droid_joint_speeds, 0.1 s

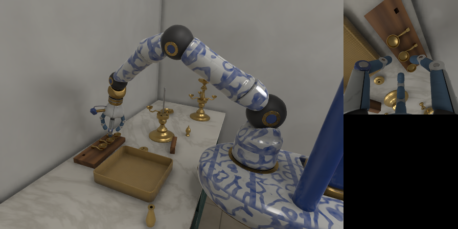R joints -13 53 -26 80 30 40 37, 669 -41 121, 23 -4 -97, 48 -86 15, 46, tips 0 -31 146, 27 16 147, -27 16 147. Torso joints 576. Base. Camera 150 614 555, 30 -87 -39, -93 -36 7

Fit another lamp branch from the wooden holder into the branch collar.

[-0.14, 0.61, -0.28, -0.97, 0.08, 0.92, 1.44, 0.67, 0.000, 0.000, 0.000, 0.000, 0.000, 0.000, 0.000, 0.000, 0.000, 0.000, 0.000, 0.000, 0.00]
